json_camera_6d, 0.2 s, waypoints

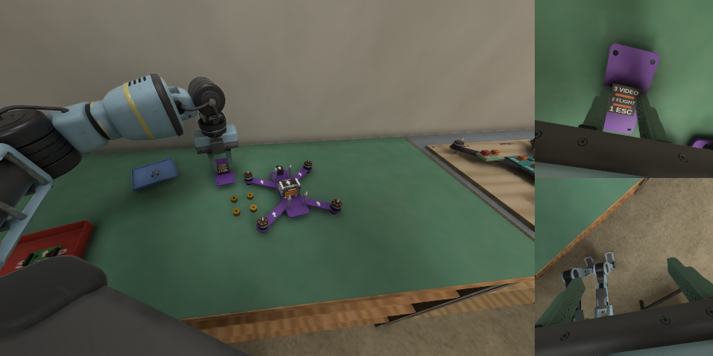R 394 114 138, 0 72 69, 95 22 -24, 110. L -138 -35 550, 1 73 69, 96 -20 21, 34. Base. Head 19 44. Camera 383, 0 -72 -69
{"right": {"position": [0.394, 0.114, 0.138], "rotation": [0.325, -0.652, 0.685, 0.946, 0.224, -0.236], "gripper": 0.110}, "left": {"position": [-0.138, -0.035, 0.550], "rotation": [-0.291, -0.654, 0.698, 0.957, -0.204, 0.208], "gripper": 0.034}, "base": [0.000, 0.000, 0.000], "head": [0.332, 0.761]}

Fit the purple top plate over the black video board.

{"right": {"position": [0.394, 0.114, 0.137], "rotation": [0.325, -0.652, 0.684, 0.946, 0.224, -0.236], "gripper": 0.110}, "left": {"position": [-0.137, -0.064, 0.520], "rotation": [-0.290, -0.655, 0.698, 0.957, -0.203, 0.207], "gripper": 0.032}, "base": [0.000, 0.000, 0.000], "head": [0.331, 0.761]}
